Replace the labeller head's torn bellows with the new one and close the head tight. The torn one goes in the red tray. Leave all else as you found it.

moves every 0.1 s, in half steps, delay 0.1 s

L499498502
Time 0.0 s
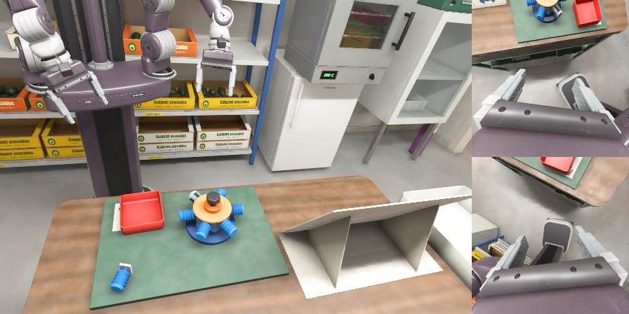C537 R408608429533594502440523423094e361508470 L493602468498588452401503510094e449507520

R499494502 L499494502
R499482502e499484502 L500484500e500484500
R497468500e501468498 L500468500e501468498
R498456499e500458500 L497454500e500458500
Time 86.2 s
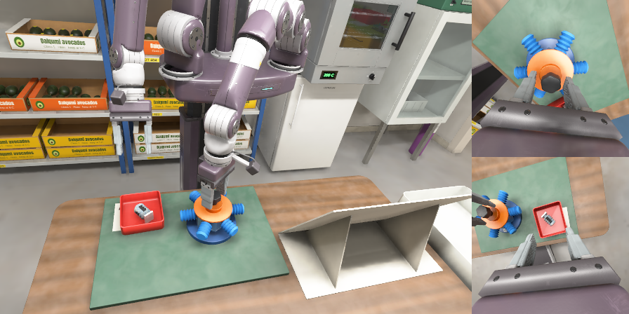C537 R448615396510591459402500478060e456499441 L502637383500600500469500405054e523534431

L502498501500378500500
L502500504500380500500
L500498503500380500500
L502498501500378500500
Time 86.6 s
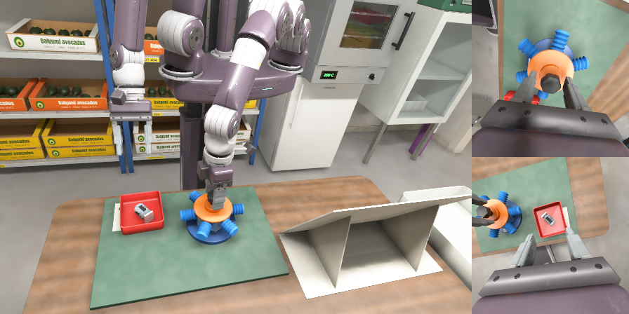C537 R448615396510591459402500478060e456499441 L502637383500600500555500417054e523535431

L502498501499378502500
L500498503499378502500
L502498504502378501500
L500498503502380501500
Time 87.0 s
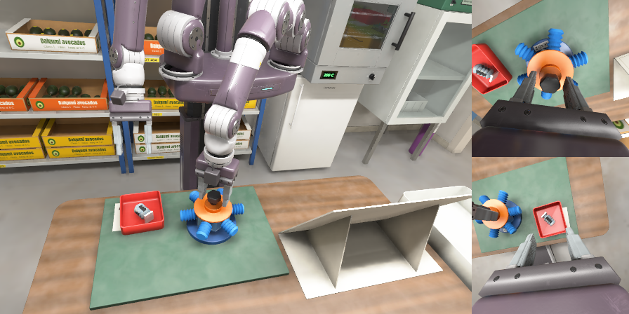C537 R448615396510591459402500478060e456499441 L502637383500600500600500491054e523535431

L502498501500378500500
L500498503499378502500
L500498503499378502500
L502498501500380500500
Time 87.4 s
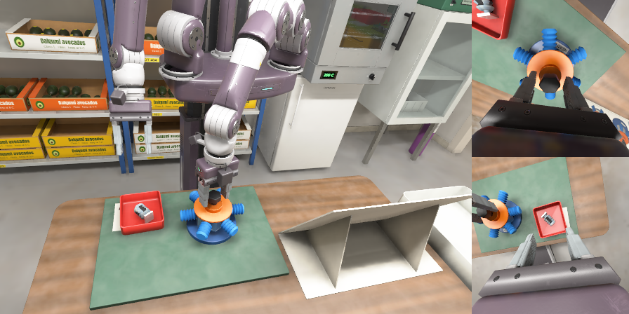C537 R448615396510591459402500478060e456499441 L502637383500600500569500573054e523535431

L502498501502380501500
L500498503499382502460
L500498503499418502460
L502498504500466500463
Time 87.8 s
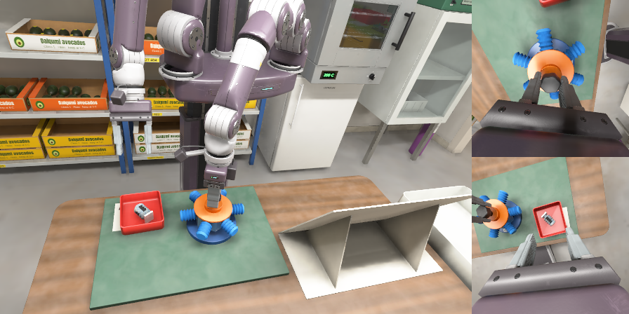C537 R448615396510591459402500478060e456499441 L502637383500600500498500600036e523535431

hold
L502498504500504500500
L502498504500540500500
L502498504500588500500
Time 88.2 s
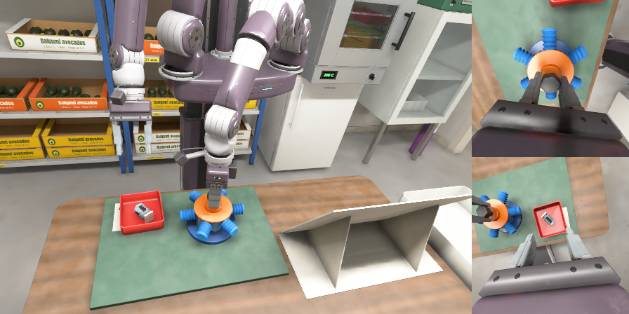C537 R448615396510591459402501478060e456499441 L502637383500600500506500600036e523535431

L502498504500614500500
L502498504498622499500
L502498504498622499500
L502498504498622499500
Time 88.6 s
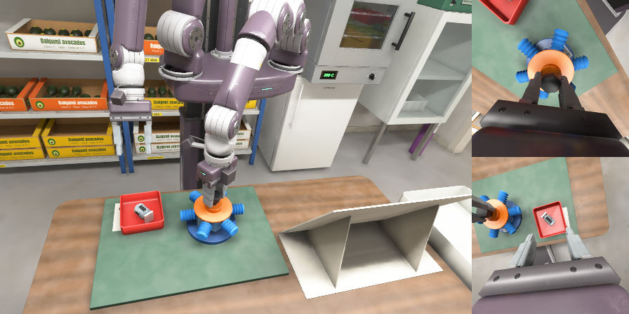C537 R448615396510591459402501478060e456499441 L502637383500600500580500560036e523535431

L502498504498622499500
L502498504498622499500
L502498504500622500500
L502498504501622498500
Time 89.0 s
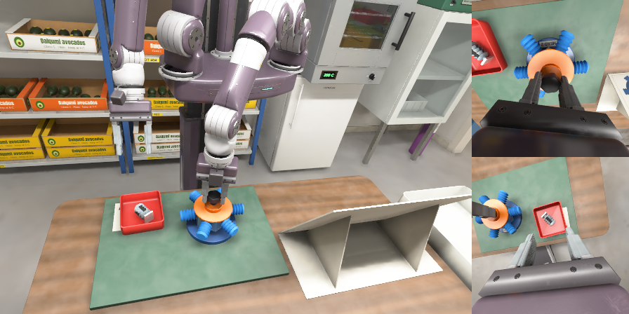C537 R448615396510591459402500478060e456499441 L502637383499600500597501475036e523535431

L502498504500622497500
L504498505498622499500
L504498505498622499500
L504498505498622499500
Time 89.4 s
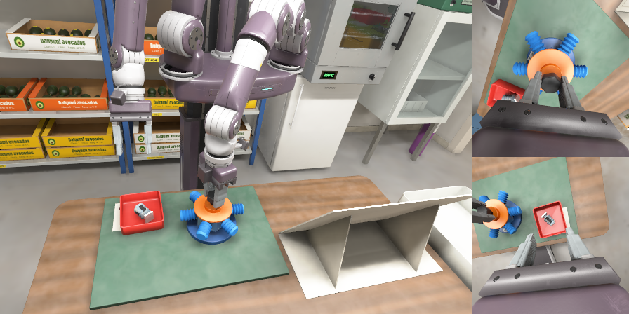C537 R448615396510591459402501478060e456499441 L501637383499600501541501409036e523535431

L504498505498622499500
L502498504497622498500
L502498504497622498500
L502498504497622500500
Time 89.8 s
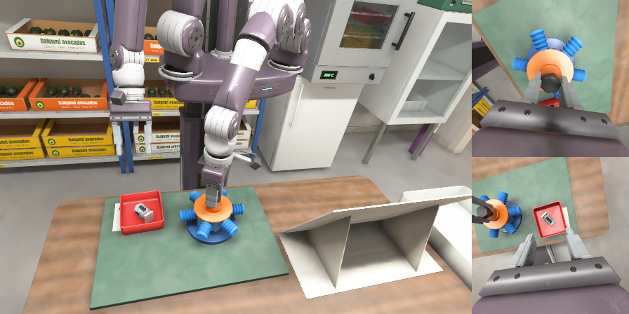C537 R448615396510591459402500478060e456499442 L501637383500600501454501411036e523535431

L502498504497622500500
L502498504497622500500
Re500500500 L502498504497622500500e498492496
L502498504499618502500
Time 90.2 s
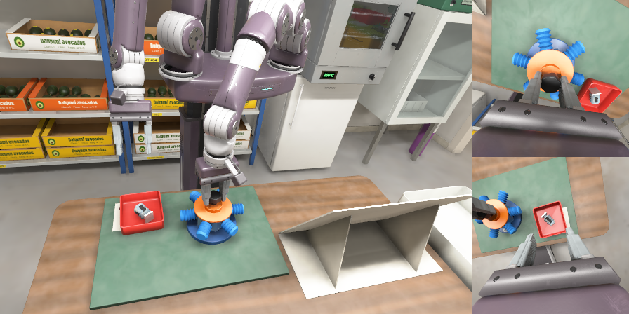C537 R448615396510591459402500478060e456499442 L502637383500600500402501480036e523535431

L502498504499582502500
L502498504499534502500
hold
hold
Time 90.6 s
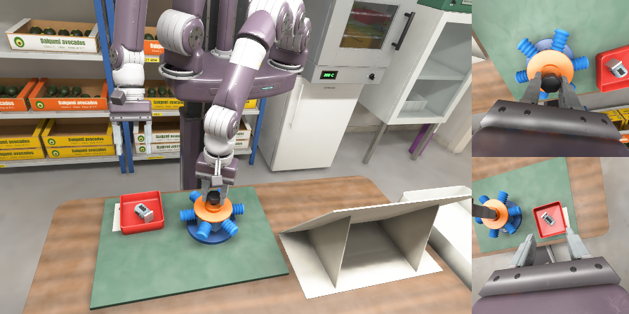C537 R448615396510591459402500478060e456499442 L502637383500600500401500517036e523534431

L502498504500500500518
hold
hold
hold
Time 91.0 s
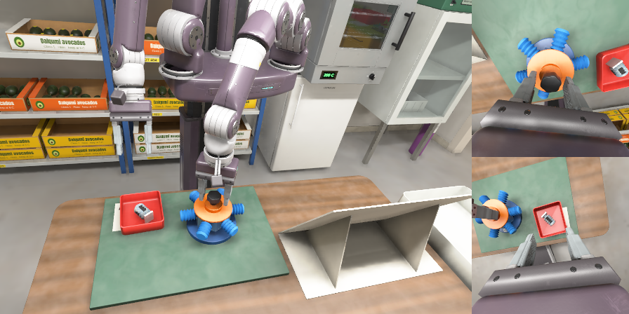C537 R448615396510591459402500478060e456499442 L502637383500600500402500517054e523534431

L500498500499480502500
L502498501500436503500
L500498503502396501500
L500498503500380500500
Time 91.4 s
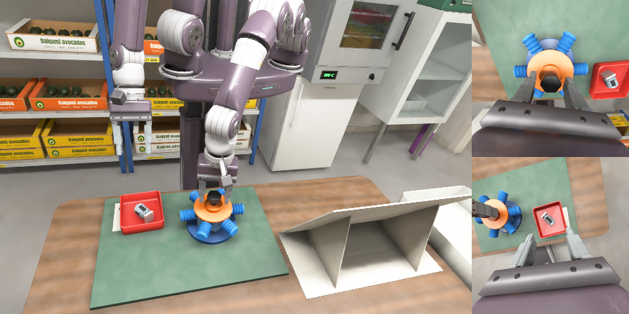C537 R448615396510591459402500478060e456499442 L502637383500600500403500475054e523534431

L500498503500378500500
L500498503500378500500
L502498504502378501500
L502498504502380501500
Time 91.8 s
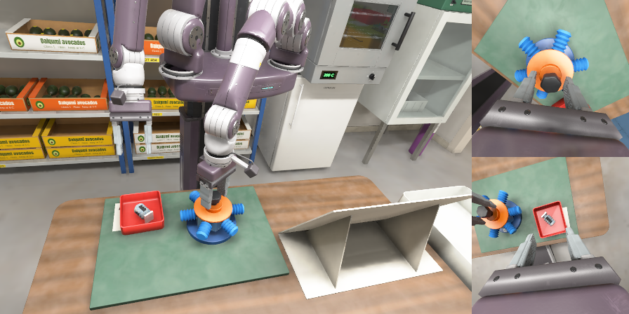C537 R448615396510591459402500478060e456499442 L502637383500600500459500409054e523535431

L502498501500380500500
L502498501500378500500
L500498503500378500500
L500498503500378500500
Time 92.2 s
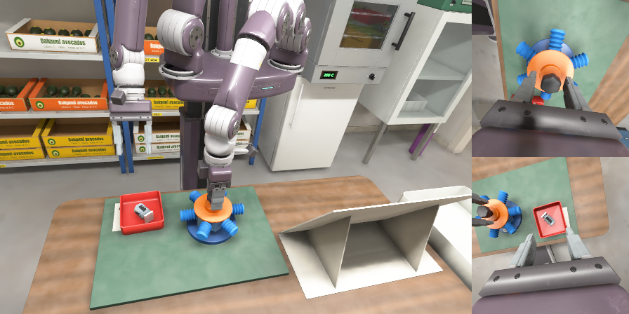C537 R448615396510591459402500478060e456499442 L502637383500600500546500411054e523535431

L500498503500378500500
L502498501499378502500
L502498501499378502500
L502498504502380501500
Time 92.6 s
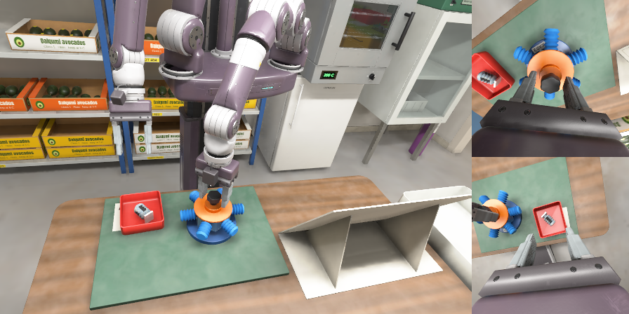C537 R448615396510591459402500478060e456499442 L502637383500600500598500480054e523535431

L500498503502380501500
L502498501499378502500
L502498501499378502500
L500498503500378500500
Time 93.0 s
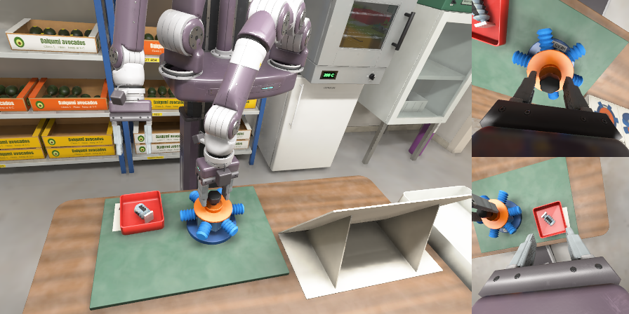C537 R448615396510591459402500478060e456499442 L502637383500600500577500564054e523535431

L500498503502378501500
L500498503499378502500
L502498501499398502460
L500498503500442500460
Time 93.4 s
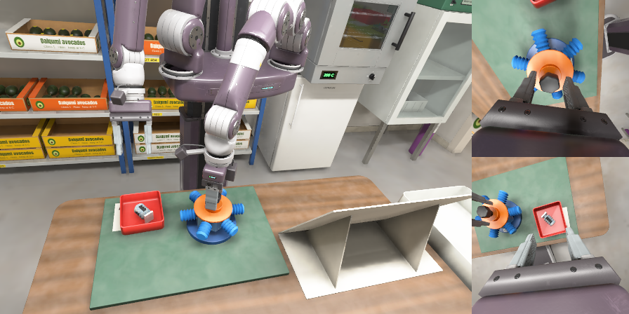C537 R448615396510591459402500478060e456499442 L502637383500600500503500600053e523535431

L500498503500482500460
L502498504500498500490
L502498504500520500490
L502498504500566500490
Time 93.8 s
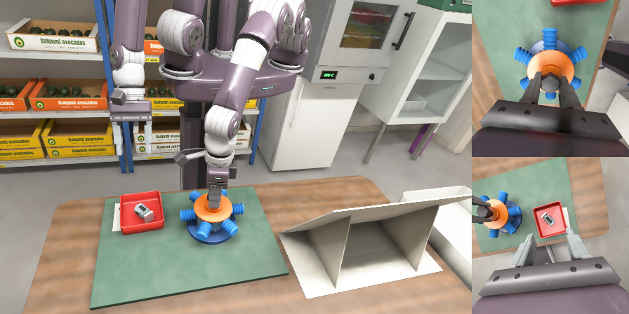C537 R448615396510591459402501478060e456499442 L502637383500600500499500600036e523535431

L502498504500604500500
L502498504500620500500
L502498504498622499500
L502498504498622499500
